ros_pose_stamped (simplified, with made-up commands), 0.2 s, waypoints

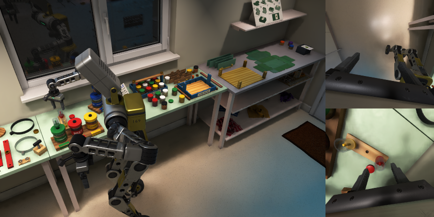R 445 -442 119, 0 0 -100, 88 -48 0, 62. L 222 413 335, 0 0 -100, 0 -100 0, 110. Base. Camera 72 1205 1307, -20 -76 -62, -97 24 1
right_pose: {position: {x: 0.4448, y: -0.4417, z: 0.1186}, orientation: {x: -0.859, y: -0.511, z: 0.001, w: 0.001}}
right_gripper: {position: 0.0623}
left_pose: {position: {x: 0.2215, y: 0.4125, z: 0.3350}, orientation: {x: -1.000, y: 0.000, z: 0.000, w: 0.001}}
left_gripper: {position: 0.1100}
base: {forward: 0.0000, left: 0.0000, turn_left: 0.000}

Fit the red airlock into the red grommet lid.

right_pose: {position: {x: 0.4446, y: -0.4427, z: 0.1096}, orientation: {x: -0.859, y: -0.511, z: 0.001, w: 0.000}}
base: {forward: 0.0001, left: 0.0000, turn_left: 0.000}
